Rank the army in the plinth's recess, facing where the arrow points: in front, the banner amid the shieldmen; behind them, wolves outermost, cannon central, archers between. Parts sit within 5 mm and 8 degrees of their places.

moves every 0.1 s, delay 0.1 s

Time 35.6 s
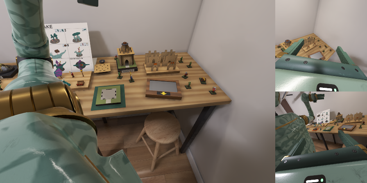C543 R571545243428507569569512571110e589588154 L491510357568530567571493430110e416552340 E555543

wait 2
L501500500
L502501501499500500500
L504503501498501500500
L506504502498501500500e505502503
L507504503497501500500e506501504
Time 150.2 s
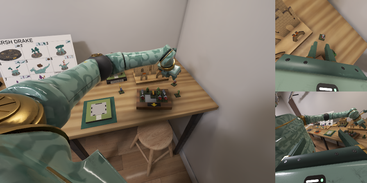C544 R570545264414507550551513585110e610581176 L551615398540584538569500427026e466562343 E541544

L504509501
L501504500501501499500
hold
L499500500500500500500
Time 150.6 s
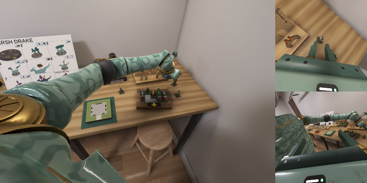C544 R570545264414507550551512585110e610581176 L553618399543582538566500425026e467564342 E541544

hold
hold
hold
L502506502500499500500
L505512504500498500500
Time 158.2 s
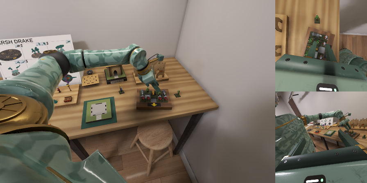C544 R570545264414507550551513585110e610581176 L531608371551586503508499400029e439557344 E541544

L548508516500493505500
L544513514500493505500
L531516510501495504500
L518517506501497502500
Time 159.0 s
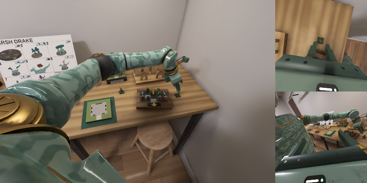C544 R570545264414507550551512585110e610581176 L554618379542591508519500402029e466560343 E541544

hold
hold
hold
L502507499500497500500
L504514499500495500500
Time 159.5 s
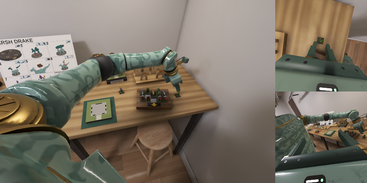C544 R570545264414507550551512585110e610581176 L554619379542590509521500402029e466561343 E541544

L506516500
L507515501
L506513501
L504510501
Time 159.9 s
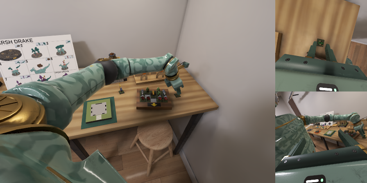C544 R570545264414507550551513585110e610581176 L557626379541591510523500403029e471564341 E541544

L502505501
L501502500
hold
hold
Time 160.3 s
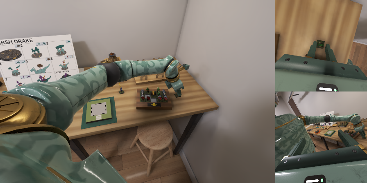C544 R570545264414507550551512585110e610581176 L558627379541590510523500403029e472565341 E541544

L499499500500500501483
hold
L500499500500500500500
hold
hold
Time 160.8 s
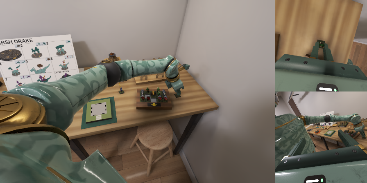C544 R570545264414507550551512585110e610581176 L558627379541591510523500403016e472564341 E541544

L500500500500500500495
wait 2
L500488499500500500508
L499476499
L498466500500499500500
L496462499500497500500
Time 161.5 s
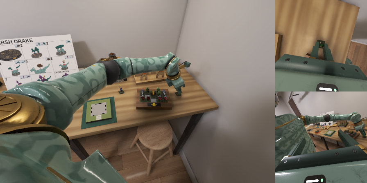C544 R570545264414507550551513585110e610581176 L558621379541591510524500403017e470560343 E541544

L487465497500489500500
L476471495500479500500
L467478494500472500500
L462485493499469500500
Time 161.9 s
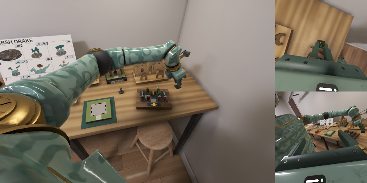C544 R570545264414507550551513585110e610581176 L550607378538591519545501411017e459554346 E541544

L460491493499468500500
L460495493499466500500
L460498493500466500500
L460501493500466500500
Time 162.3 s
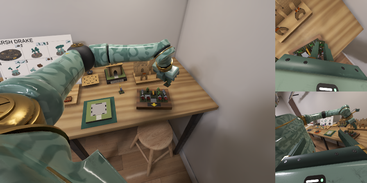C544 R570545264414507550551513585110e610581176 L534603375525591534581499442017e447552346 E541544

L460505493499466500500
L462508493499468501500
L470511494500475501500e491498499
L480513496500483501500e496495500
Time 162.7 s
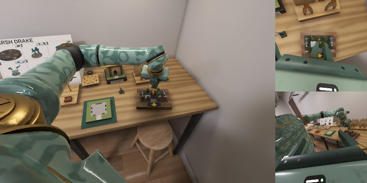C544 R570545264414507550551512585110e610581176 L517605372507591542599499486017e441551345 E541544

L489510498500491500500e499497500
L496507499500496500500
hold
hold
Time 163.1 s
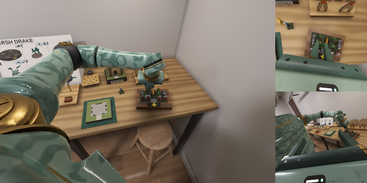C544 R570545264414507550551512585110e610581176 L513610371501591542600500498017e441551345 E541544

hold
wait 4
L499508500497500500505
L499516501494500500500
L499517502493500500500
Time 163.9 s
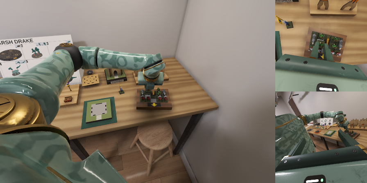C544 R570545264414507550551512585110e610581176 L513613372501593538600500498016e441553345 E541544

L500515501494500500500
L500514500
L499513500
L499510500500500500500
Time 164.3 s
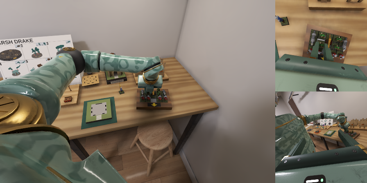C544 R570545264414507550551513585110e610581176 L513620372501594533600500498016e442556345 E541544

L500507500
hold
L500501500
hold
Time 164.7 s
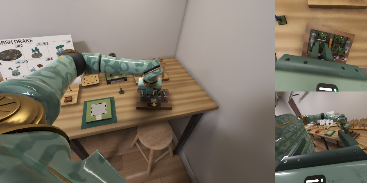C544 R570545264414507550551512585110e610581176 L513622372501594533600500498016e442557345 E541544

L500500501501500500500
L500500500505500500500
L500501498509500499500
L500501498508500500500
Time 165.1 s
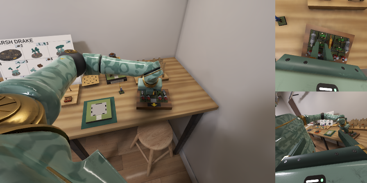C544 R570545264414507550551513585110e610581176 L513622372501592539600500498016e442557344 E541544

L499501499
hold
hold
hold
L500500500500500500510
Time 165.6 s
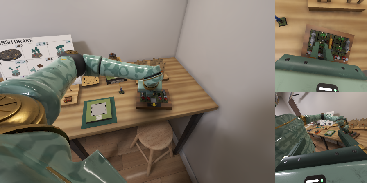C544 R570545264414507550551512585110e610581176 L513623372501591542600500498016e442558344 E541544

L500500500500500500504
hold
hold
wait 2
L499488499
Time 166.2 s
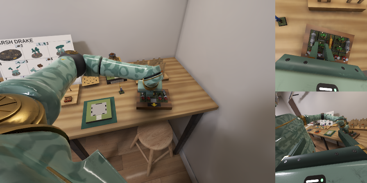C544 R570545264414507550551512585110e610581176 L513623372501591542600500498020e442558344 E541544

L499478500
L498476500499502500500
L495479502498505500509
L486481506495513500500
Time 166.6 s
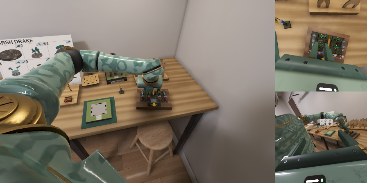C544 R570545264414507550551512585110e610581176 L512614372502591541600500495020e439553345 E541544

L476484510493522501500
L469488511491527503500
L468492512490529504500
L469496513490530505500
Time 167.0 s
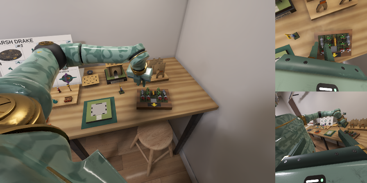C544 R570545264414507550551512585110e610581176 L501608377511596526591500459029e425548342 E541544

L468498513491531506500
L467500512492530507500
L467502512492530508500
L469505512493530508500
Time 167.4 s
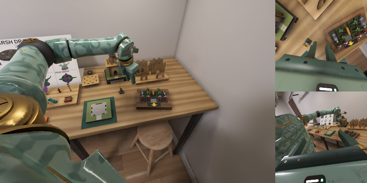C544 R570545264414507550551512585110e610581176 L486608383510599508564500423029e420546340 E541544

L471508511495529509500
L477510509497523507500
L484510505498515505500
L491509502499508503500
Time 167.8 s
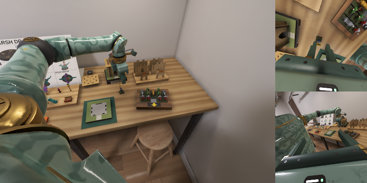C544 R570545264414507550551513585110e610581176 L476612386501600500534499406029e421545340 E541544

L497506501
hold
hold
hold
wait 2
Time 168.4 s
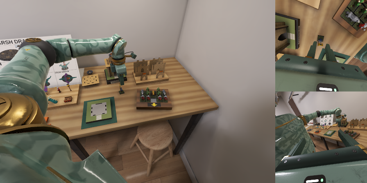C544 R570545264414507550551512585110e610581176 L476614387500600500532500405029e421546340 E541544

L499507500500497500500
L498516500500494500500
L499524500
L500527500
L500521499
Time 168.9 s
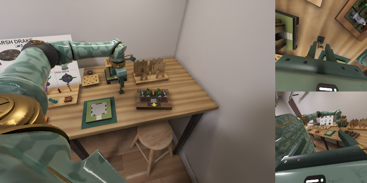C544 R570545264414507550551512585110e610581176 L475622387500600499537499407029e423549341 E541544

L500513499
L499506500501499500500
L499503500
L500501500500500500500
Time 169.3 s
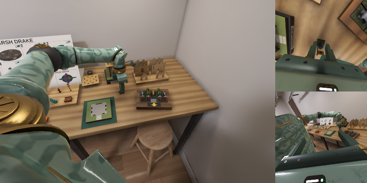C544 R570545264414507550551512585110e610581176 L475627387500600500538500407029e423551341 E541544

hold
hold
L500499500500500500483
hold
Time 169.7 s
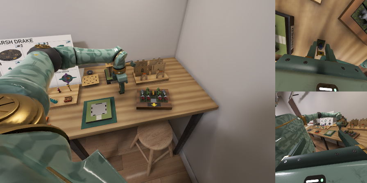C544 R570545264414507550551513585110e610581176 L475628387500600500538500407029e424551341 E541544

hold
hold
hold
L500499499500500500492
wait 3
L499489500500500500508
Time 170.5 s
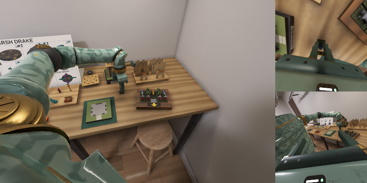C544 R570545264414507550551512585110e610581176 L475628387500600500538500407019e424551341 E541544

L501478499500499500500
L506470496500495500500
L514468493500490500500
L526469488500481500500
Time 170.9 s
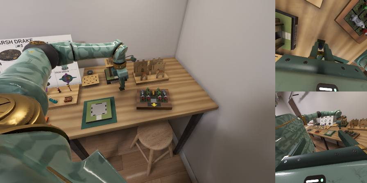C544 R570545264414507550551512585110e610581176 L478616385500600500545500411020e423547341 E541544

L538474483500472500500
L543480480499468500500e524495509
L545486479499467500500
L546491479500466500500
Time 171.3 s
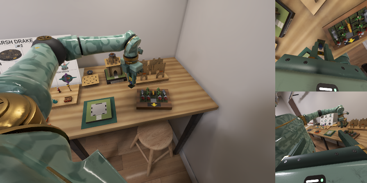C544 R570545264414507550551513585110e610581176 L496607377500600500580500439020e432545344 E541544

L546496479500465499500
L546501479500465499500
L543504480500468499500
L531506485500477500500
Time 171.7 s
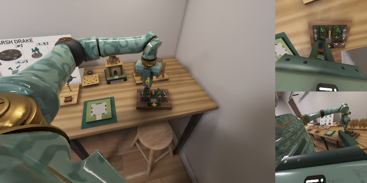C544 R570545264414507550551513585110e610581176 L516607369500600500599500486020e447549347 E541544

L517507492500486500500
L507505496500493499500
L502503499
hold
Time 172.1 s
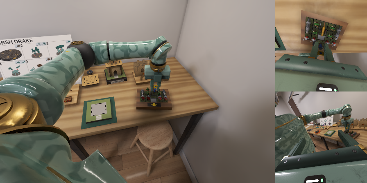C544 R570545264414507550551512585110e610581176 L521609366500600500600500499020e451551346 E541544

hold
hold
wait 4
L499508499503500500492
L499516498505500500500
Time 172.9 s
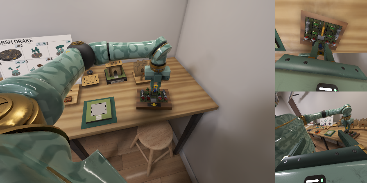C544 R570545264414507550551512585110e610581176 L521611366500600502600500499019e451551346 E541544

L500517497506500500500
L500515498506500500500
L500514499504500500500
L499513499
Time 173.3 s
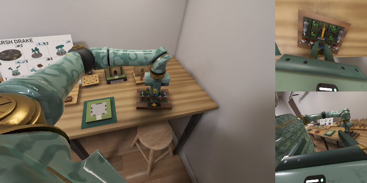C544 R570545264414507550551512585110e610581176 L521618366500600509600500499019e450555346 E541544

L500510500
L500507500
L500504500
hold
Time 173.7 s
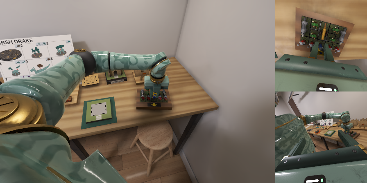C544 R570545264414507550551513585110e610581176 L521622366500600509600500499019e450557345 E541544

L499500498
hold
L500500499495500500500
L500501501490500500500
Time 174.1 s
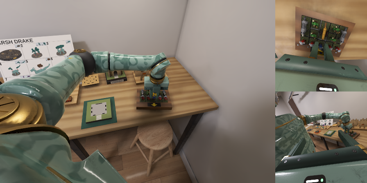C544 R570545264414507550551512585110e610581176 L521622365500600507600500499019e451557345 E541544

L500502501492500500500
L500502500
hold
hold
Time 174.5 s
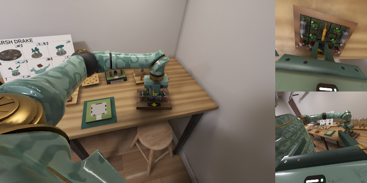C544 R570545264414507550551512585110e610581176 L521623366500600500600500499019e452557345 E541544

hold
L499500500500500500510
L499498500500500500503
L499490500
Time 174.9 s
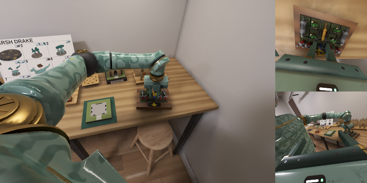C544 R570545264414507550551513585110e610581176 L521622366500600500600500499022e452557345 E541544

L500480500
L500468499
L499459499500500500527
L496453499502499500500
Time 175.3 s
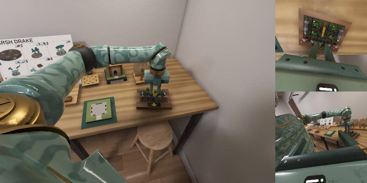C544 R570545264414507550551512585110e610581176 L520610366500600500600500499036e450551346 E541544

L493449498504500500500
L487450497507500500500
L480454496510500500500
L472461495515500500500
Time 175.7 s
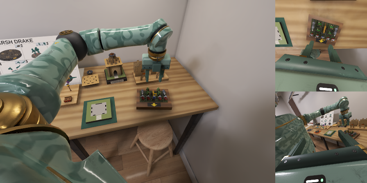C544 R570545264414507550551513585110e610581176 L515588365501599511600499499049e443540347 E541544

L466469493518500500500
L463478493520500500500
L465488493519499501500
L478496496512499501500
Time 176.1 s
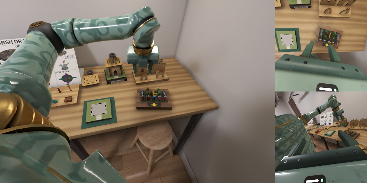C544 R570545264414507550551512585110e610581176 L500578362501592538600499499049e428535343 E541544

L491500499505500501500
hold
hold
hold
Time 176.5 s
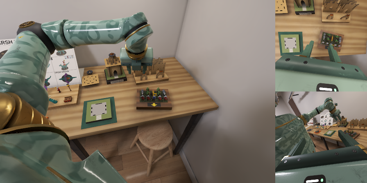C544 R570545264414507550551513585110e610581176 L498578362500591542600500499049e426535342 E541544

hold
hold
hold
hold
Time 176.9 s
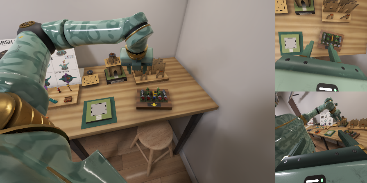C544 R570545264414507550551513585110e610581176 L498578362500591542600500499049e426535342 E541544

hold
hold
hold
hold
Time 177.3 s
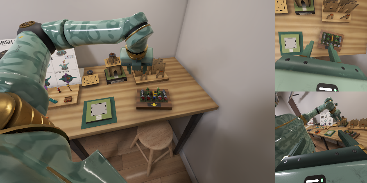C544 R570545264414507550551512585110e610581176 L498578362500591542600500499049e426535342 E541544

done
